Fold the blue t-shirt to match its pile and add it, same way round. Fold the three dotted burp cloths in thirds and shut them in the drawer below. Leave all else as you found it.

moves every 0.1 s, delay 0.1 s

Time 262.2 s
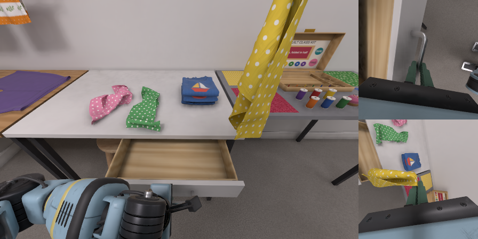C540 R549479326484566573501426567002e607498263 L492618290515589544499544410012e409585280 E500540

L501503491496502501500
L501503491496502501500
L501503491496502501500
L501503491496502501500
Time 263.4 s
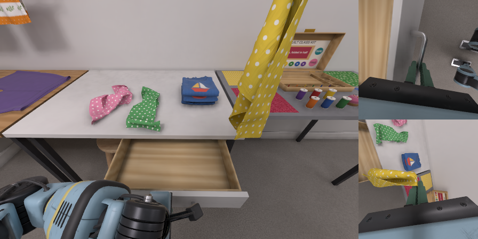C540 R549479326484566573501426567002e607498263 L492618282515593533499534406012e411587279 E500540

L501503491496502501500e501495504
L500503492496502502500e501496503
L500503492496502502500e502496502
L500503492496502501500e501496503
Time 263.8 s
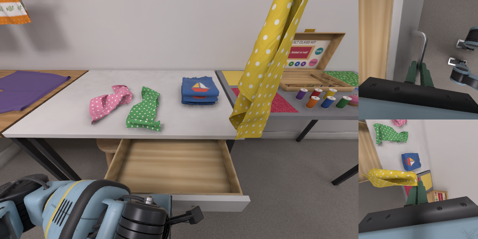C540 R549479326484566573500426567002e607498263 L492618279514595529499530405012e411585280 E500540

L500503491496502501500e501496503
L500503491e502497503
L500503491496502501500e501496502
L500503491e502496502
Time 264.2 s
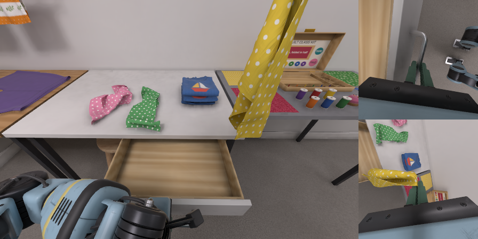C540 R549479326484566573501426567002e607498263 L492618276515595526498526404012e411584281 E500540

L500503492497501502500e502496503
L500503491496501502500e502496503
L500503492496502501500e501496503
L500503492496502501500e501497502
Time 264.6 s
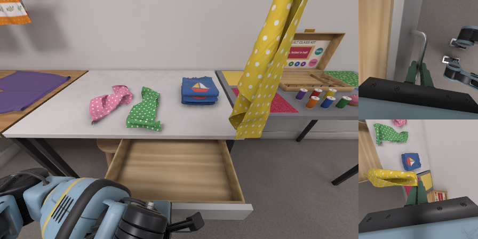C540 R549479326484566573501426567002e607498263 L492618273514596523499523403012e411582282 E500540

L500503491
L500503491497502501500
L500503491496502501500
L500503492
